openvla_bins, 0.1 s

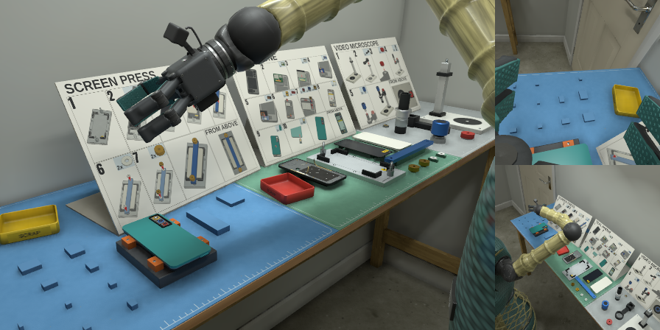R -174 -66 627, -80 59 -15, -36 -27 89, 112. Base. Camera 1262, 0 -93 -37

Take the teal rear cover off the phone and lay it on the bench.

127 129 128 130 140 129 255 128 128 128
